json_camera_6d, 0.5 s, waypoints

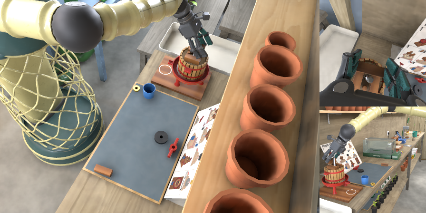R 185 -245 1092, 53 64 55, -37 77 -52, 67. Base. Camera 1010, 8 -53 -84
{"arm": {"position": [0.185, -0.245, 1.092], "rotation": [0.758, -0.073, -0.648, -0.373, 0.766, -0.524], "gripper": 0.067}, "base": [0.000, 0.000, 0.000]}

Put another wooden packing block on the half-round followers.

{"arm": {"position": [0.183, -0.239, 1.102], "rotation": [0.758, -0.073, -0.648, -0.374, 0.766, -0.524], "gripper": 0.058}, "base": [0.000, 0.000, 0.000]}
